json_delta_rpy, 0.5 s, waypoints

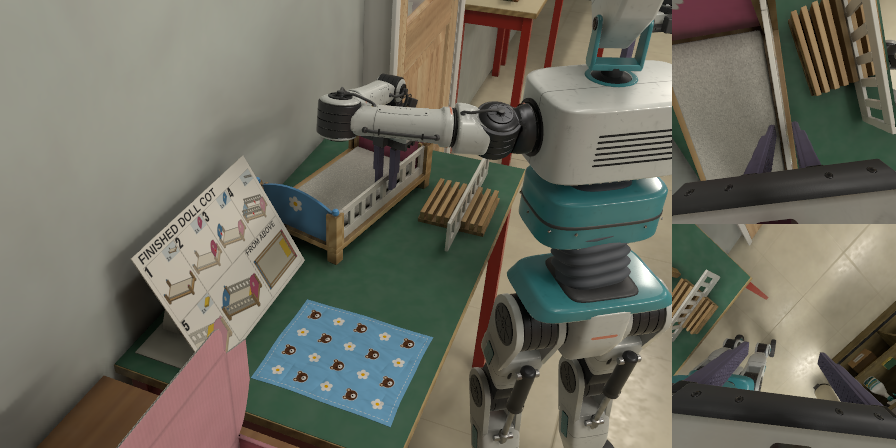R 344 -275 366, 0 0 -100, 0 -100 0, 128. L 372 372 116, 0 0 -100, -73 -69 0, 30. Base. Camera -1154 786 1103, 80 -15 -58, -18 -98 0

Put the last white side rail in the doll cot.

{"right": {"position": {"x": -0.1, "y": -0.1, "z": 0.0}}, "left": {"position": {"x": 7.0, "y": -51.9, "z": 57.2}, "rotation": {"roll": -0.1, "pitch": -0.2, "yaw": 2.4}}}
